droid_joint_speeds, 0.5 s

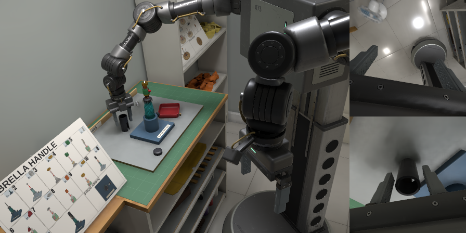R joints 83 34 -130 61 -48 14 -151, 583 -426 62, 0 0 -100, -99 -11 0, 56. L joints -36 130 29 112 -64 24 140, 453 442 382, 0 0 -100, 0 -100 0, 110. Torso joints 842. Base. Camera 757 845 902, -26 -79 -56, -92 37 -10

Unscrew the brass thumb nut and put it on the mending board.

[0.15, 0.07, 0.02, 0.17, -0.11, -0.03, 0.05, 0.49, 0.00, 0.00, 0.00, 0.00, 0.00, 0.00, 0.00, 0.00, 0.000, 0.000, 0.000, 0.000]
